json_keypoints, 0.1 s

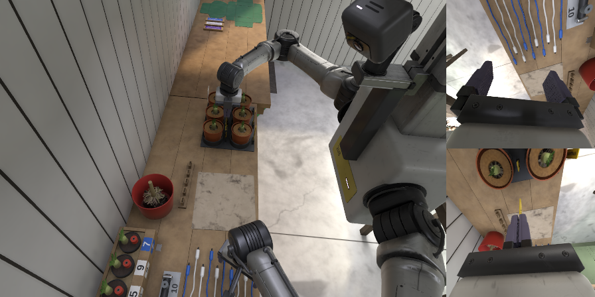R 454 -299 247, 0 0 -100, -100 -1 0, 1. L 379 287 249, 0 0 -100, 87 -50 0, 94. Base. Camera 449 498 956, 1 -65 -76, -100 -8 6
{"right": {"points": [454.2, -299.5, 367.2, 465.0, -299.2, 247.2, 444.0, -299.3, 247.2]}, "left": {"points": [379.2, 287.6, 369.4, 428.3, 259.1, 249.4, 330.0, 315.9, 249.4]}, "base": [0.0, 0.0, 0.000]}

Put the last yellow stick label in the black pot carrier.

{"right": {"points": [431.0, -349.7, 376.9, 441.1, -349.5, 256.9, 421.0, -349.7, 256.9]}, "left": {"points": [379.2, 287.4, 369.4, 428.3, 259.1, 249.4, 330.1, 315.9, 249.4]}, "base": [0.0, -0.1, 0.000]}
